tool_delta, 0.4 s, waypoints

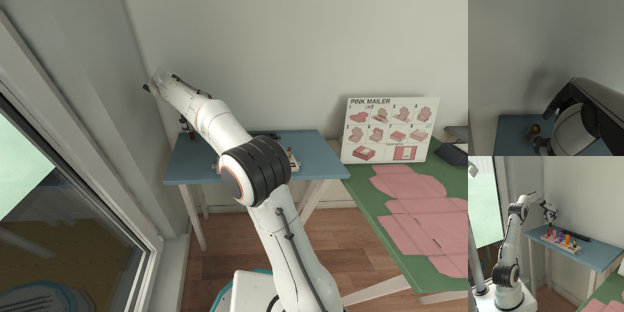R -200 434 685, -13 99 10, 46 -3 89, 23, tips 21 35 176, 22 97 178, 9 62 105, -14 57 94, -30 55 85. Base. Camera 515, 0 67 74, 100 0 0

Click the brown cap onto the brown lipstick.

R508500505500501499499t500500500i500500500m500500500r500500499l500500500 B500500500
